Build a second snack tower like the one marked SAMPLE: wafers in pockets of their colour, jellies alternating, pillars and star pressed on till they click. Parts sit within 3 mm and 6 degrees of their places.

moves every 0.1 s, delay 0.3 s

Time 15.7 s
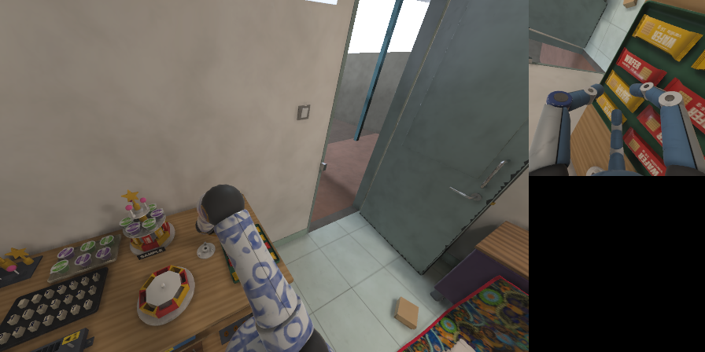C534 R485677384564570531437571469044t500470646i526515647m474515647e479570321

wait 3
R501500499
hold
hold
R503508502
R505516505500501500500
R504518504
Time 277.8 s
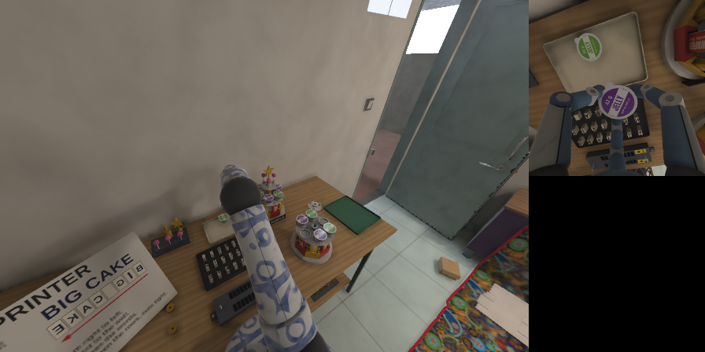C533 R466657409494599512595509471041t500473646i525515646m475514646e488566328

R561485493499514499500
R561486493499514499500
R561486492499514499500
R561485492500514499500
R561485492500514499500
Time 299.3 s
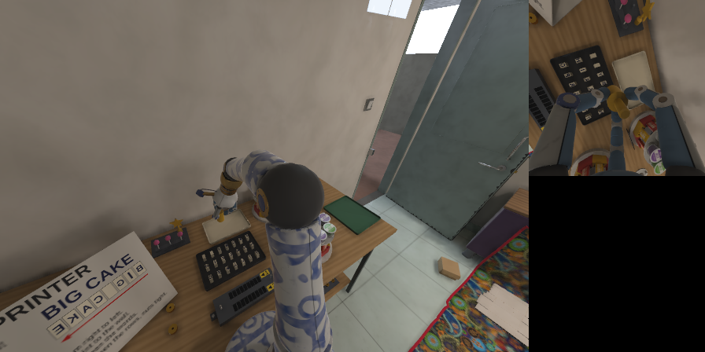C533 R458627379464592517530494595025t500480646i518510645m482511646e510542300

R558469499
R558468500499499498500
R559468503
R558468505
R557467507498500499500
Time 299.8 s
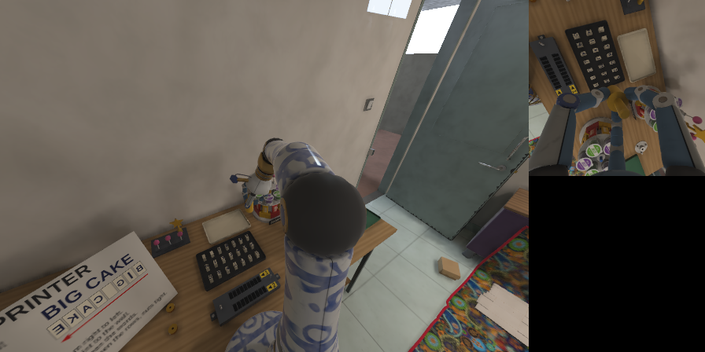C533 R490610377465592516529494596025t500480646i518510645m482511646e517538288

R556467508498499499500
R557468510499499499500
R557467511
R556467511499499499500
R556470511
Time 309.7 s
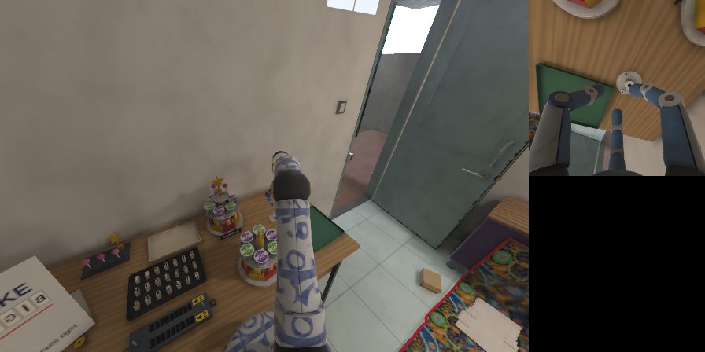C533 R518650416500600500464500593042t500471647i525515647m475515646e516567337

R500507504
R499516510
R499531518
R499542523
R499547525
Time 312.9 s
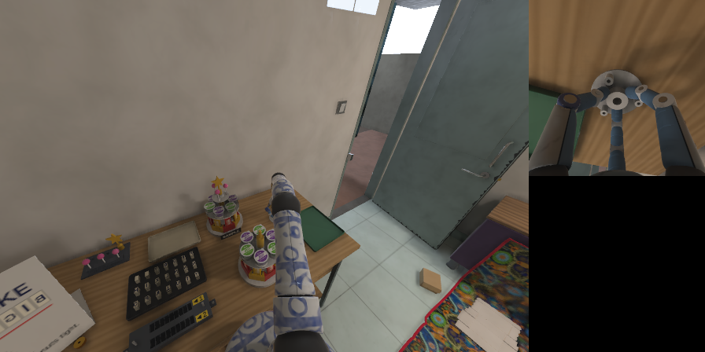C533 R518686431499600500464499593027t500480647i519511647m481511647e517599354

hold
R500492500
R500482499
R499466495500499500500
R497453489499498500500
R493446479499497500500
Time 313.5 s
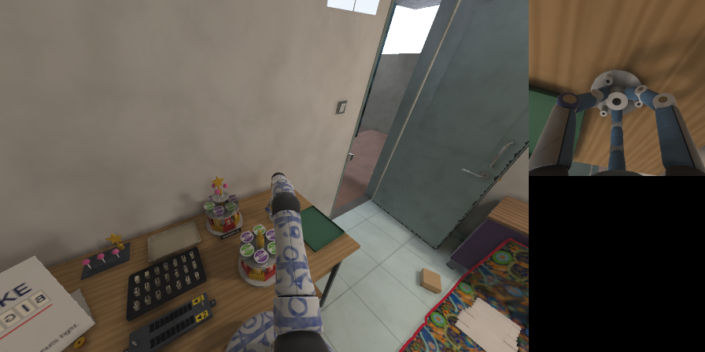C533 R518685431499600500464499593025t500480646i518511646m482510646e517598354

R490449469500495500500
R486454459499493500500
R484459451499491499500
R482462447499490499500
R482463446498491500500
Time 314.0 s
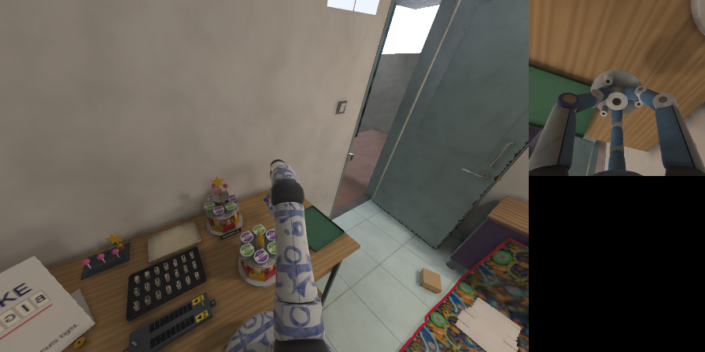C533 R516662423499600501459499591025t500480646i518511646m482510646e516577344

R483464447498491500500
R483463446498491500500
R482463446498491499500
R482465446498491499500i486490493m514490493
R482471446498491500500
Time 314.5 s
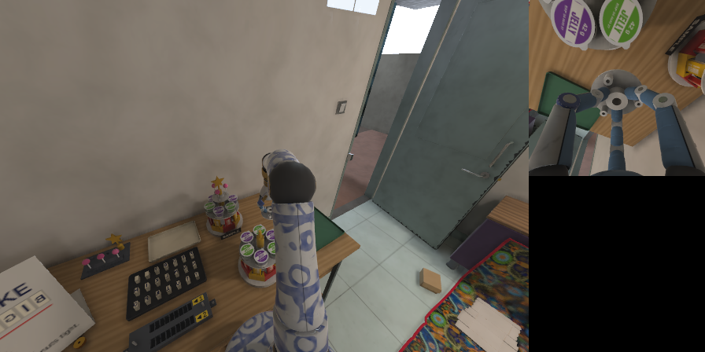C533 R506641395500600501444499583025t500480646i518511646m482510646e514551319

R483479449497491500500
R489495465498494500500
R494509482498497500500
R498510494
hold
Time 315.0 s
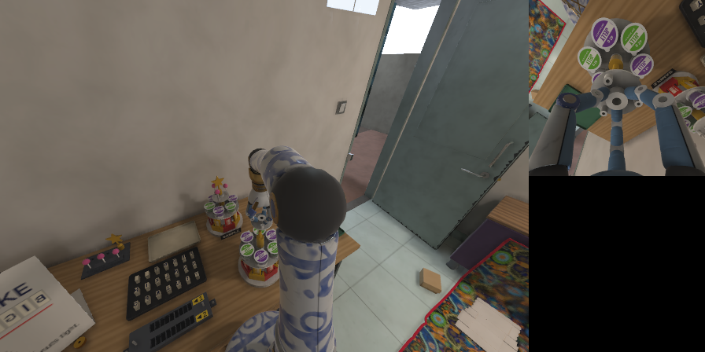C533 R497625367501600501431500573025t500480646i518510646m482510646e514539291

hold
hold
hold
hold
R500503499
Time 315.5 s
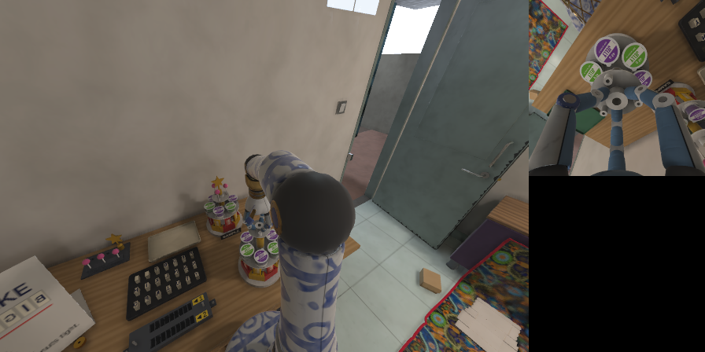C533 R496628362501600499430501571025t500480646i518510646m482510646e515538289

R501507499
R501508499501500500500
R501507499
R500506499
R500505500
R500503500
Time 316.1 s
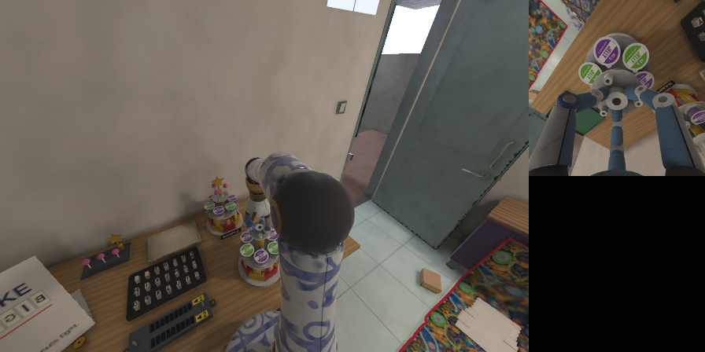C533 R496631361501600500430501571025t500480646i518510646m482510646e514539289

R500501500
hold
hold
R500508500
R500516500t500513494i487490493m513489493
R500516500
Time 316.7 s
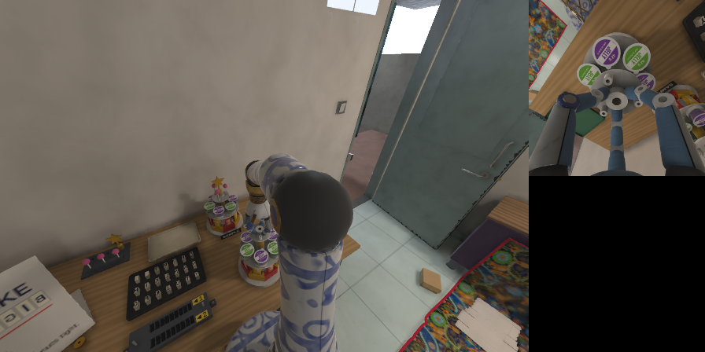C533 R496633362501600500430501571025t500480646i518510646m482510646e514539290

R500511500
R500506499
R500502500
hold
hold
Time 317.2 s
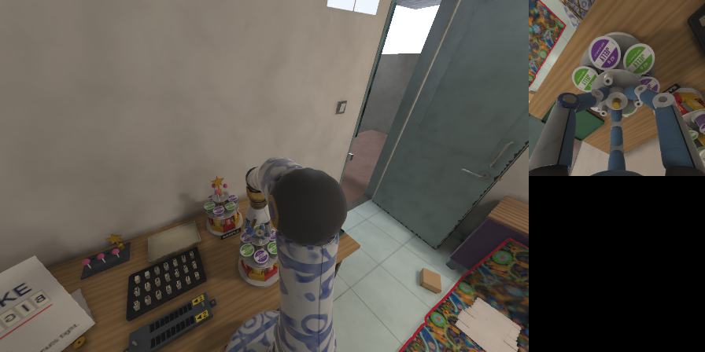C533 R496639362501600500430501571025t500480646i518510646m482510646e514539292

Rt500507497i493495497m507495497
Rt500499500i499500500m501500500
R500500500i501500500m499500500
Rt500499500i501501500m499501500
Rt500499500i502501500m498501500
Rt500498500i502501500m498501500
Rt500493500i505503500m495503500
Rt500494500
hold
Rt500499500
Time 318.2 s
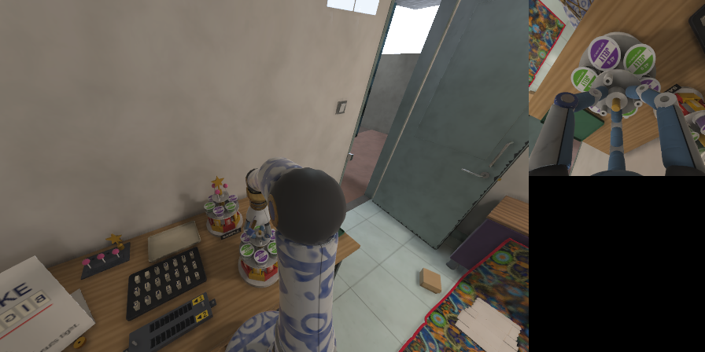C533 R496639362501600500430501571031t500477647i521512646m479511647e514539292

hold
hold
R500495500
R500490500t500503500i498499500m503499500
R500484500t500504499i496498499m505498499
R498480501t500513495i484491493m516491493
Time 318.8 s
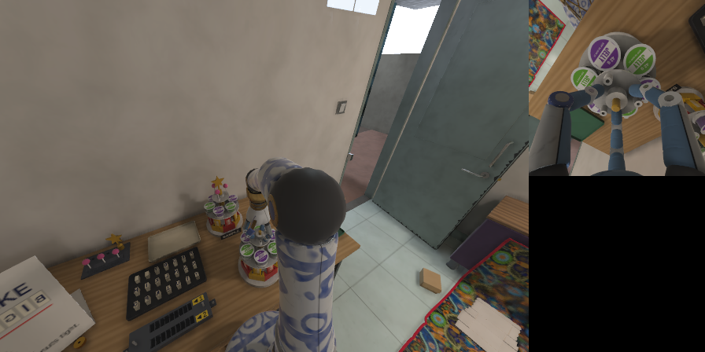C533 R496639362501600500430501571042t500471647i525514646m475514647e514539292

R490479505500501500500t500501500i499500500m501499500
R480482510t500507498i491495497m509495497
R471491515500502501500t500495502i506503503m493504503
R464500518500503501500
R457506521501504501500t500495502
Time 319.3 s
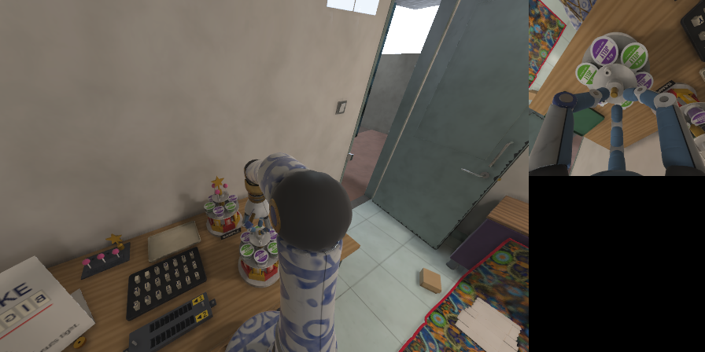C533 R494631362501600500430501572021t500480644i516509643m485509643e514539290

R452510524502505501500
R448511526502505501500i501501501
R446512527501505502500
R444513528501505502500
R444513528502505502500
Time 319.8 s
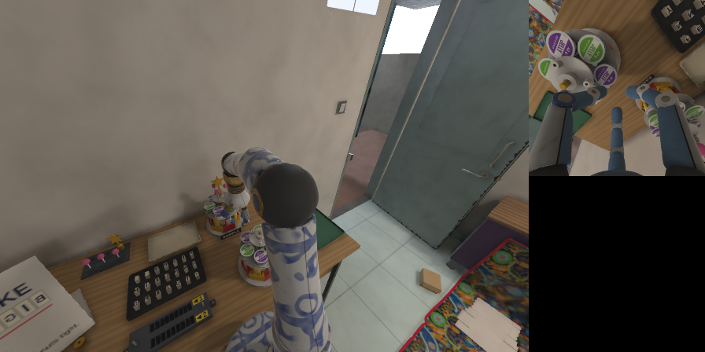C533 R474630373500600501435500576033t500475646i521512646m479512646e507543303

R444513527502505502500
R444513527502505502500
R446515527502504502500
R452517525502504502500
R467516517502503502500
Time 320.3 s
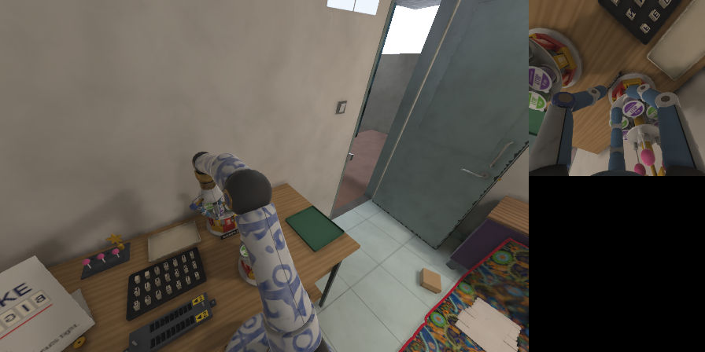C533 R444637387499600501442498582034t500475647i522513647m478513646e490559322

R482514509
R493507504
hold
R500500501
hold
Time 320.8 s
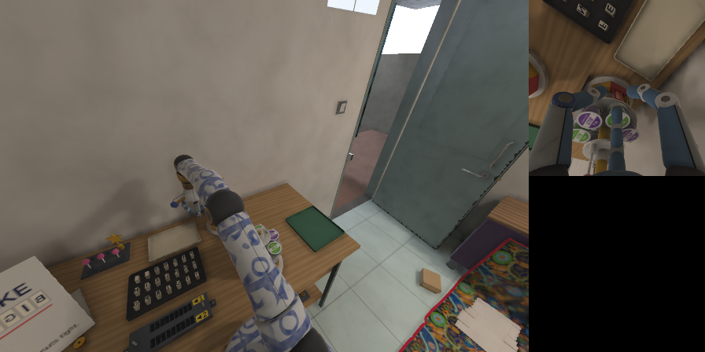C533 R423645398497600503447496585034t500475647i522513647m478513646e475580332

R500500500
B500504500
B501511500
B502518500
B503526500
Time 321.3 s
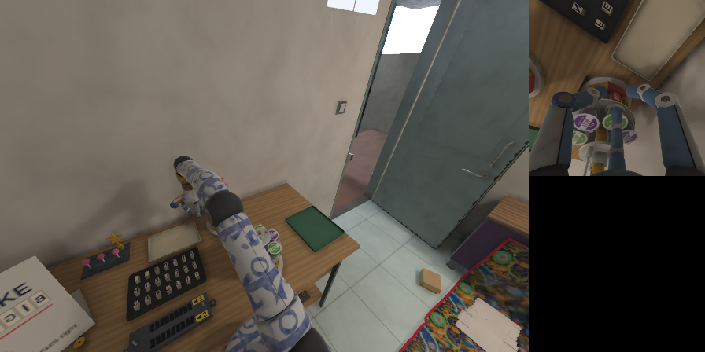C533 R422645398496600504447495585034t500475647i522513647m478513646e475581333

B504533500
B504539500
B505545500
B505550499
B506553500
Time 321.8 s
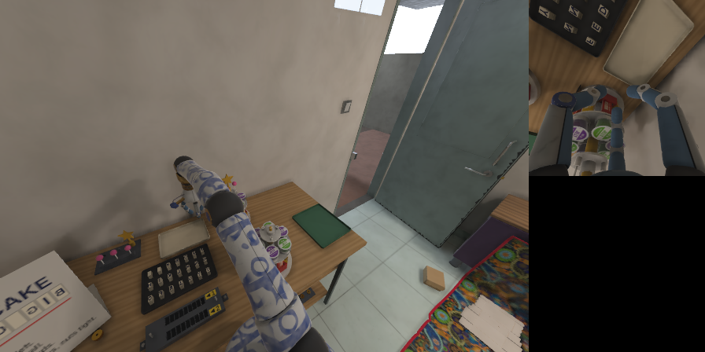C533 R422645398496600504447495585034t500475647i522513647m478513646e477581333

B506556500
B506558500
B506558500
B506558500
B506556499
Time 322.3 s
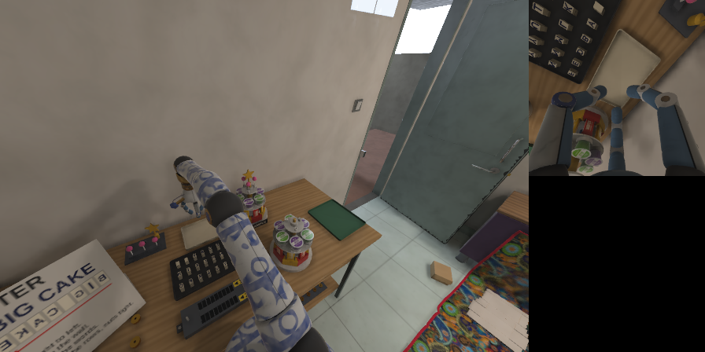C533 R422645398496600504447495585034t500475647i522513647m478513646e478581334

B506552499
B505549500
B505544500
B504538500
B503532500
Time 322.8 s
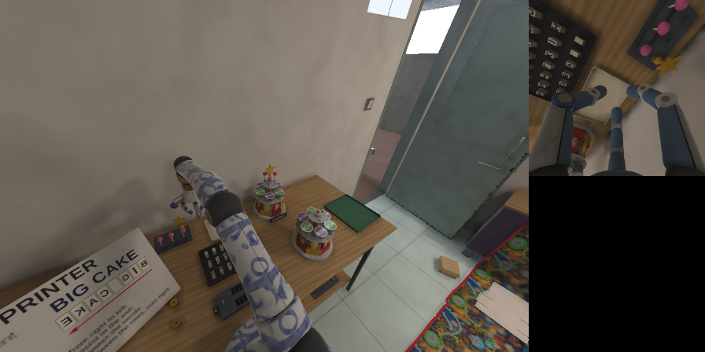C533 R422645398496600504447495585034t500475647i522513647m478513646e478581334

B503525500
B502517500
B501509500
hold
hold
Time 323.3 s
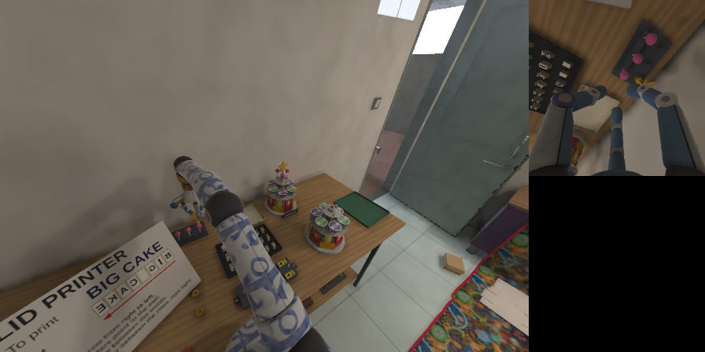C533 R422645398496600504447495585034t500475647i522513647m478513646e476581333

hold
hold
R498515503
R497531507
R496538509
R496537508
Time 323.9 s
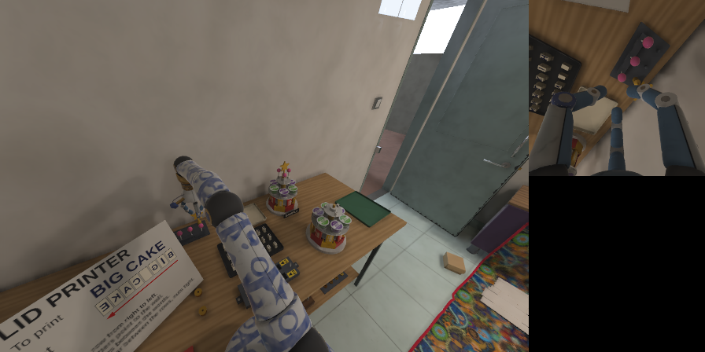C533 R422645398496600504447495585034t500475647i522513647m478513646e475581333

R496535508
R497534507
R498530504
R499525501
R500514500
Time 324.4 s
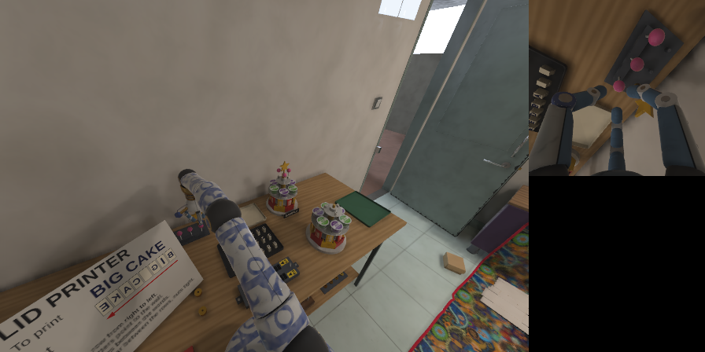C533 R420664402497600503447495585034t500475647i522512647m478513646e472592337

hold
hold
Rt500503500i497498500m502499500
Rt500505500i495497500m503498500
R500500500t500505500m503498500
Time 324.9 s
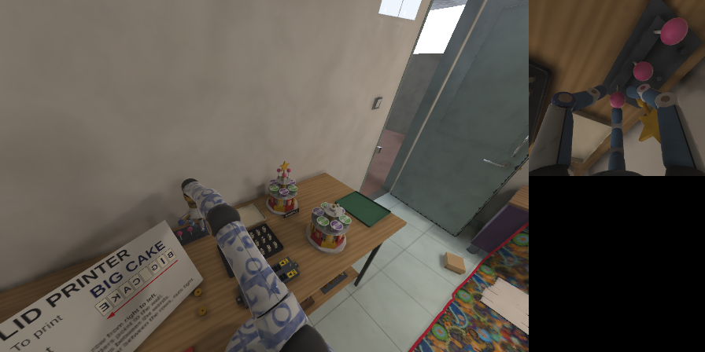C533 R420675403496600504447495585034t500475647i522513647m478513646e471598338

Rt500505500i495497500m504498500
Rt500505500i495497500m504498500
Rt500505500i495497500
Rt500500499i499500499m504498500
Rt500503498i495497497m503498498
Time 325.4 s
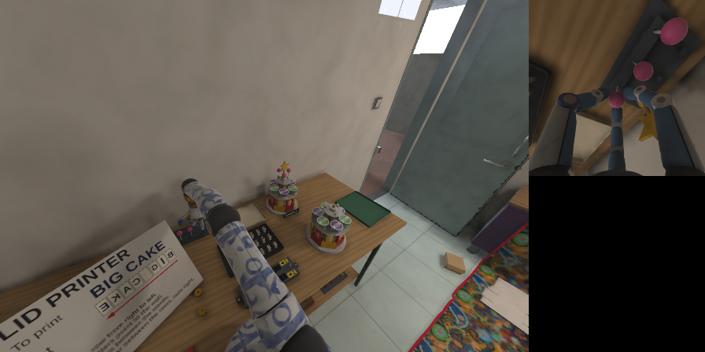C533 R420675403496600504447495585024t500480647i517510647m482511646e471598338

Rt500506497i491495495m507496496
Rt500509497i489493495m508495496
Rt500506498i491495496m507496497
Ri492495496
hold
hold
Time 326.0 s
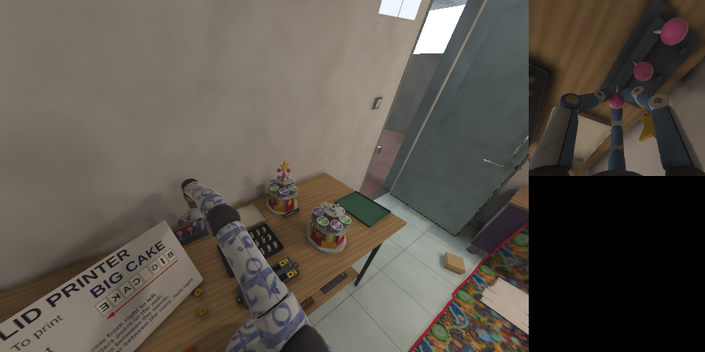C533 R420675403496600504447495585019t500483646i514508647m484509646e471598338

R501493500
R503485501
R510473500
R520464500
R537466500500500499500
R550473500500499498500t500507497i491494496m509495496
R558478499t500508496i490494495
